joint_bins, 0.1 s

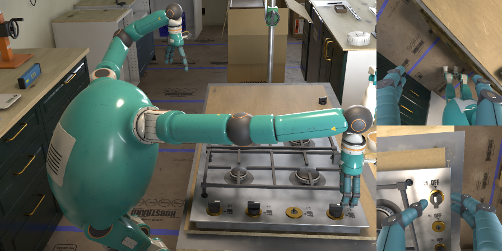R joints 99 102 -70 29 97 -103 83, 356 -766 134, 0 1 -100, -65 -76 0, 44, tips 0 -31 146, 12 30 147, -12 30 147. L joints 120 78 -55 104 -66 115 -29, 446 242 231, 0 1 -100, 0 -100 -1, 126, tips 0 75 145, 12 -74 147, -12 -74 147. Torso joints 387. Base. Camera -511 -1363 868, 47 76 -45, 83 -55 -5

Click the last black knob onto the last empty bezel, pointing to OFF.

130 125 129 122 124 127 130 89 128 128 128 128 128 128 128 128 128 128 128 128 128 128 128 128 255 128 128 128 128 128 128 128 128 128 128 128 128 128
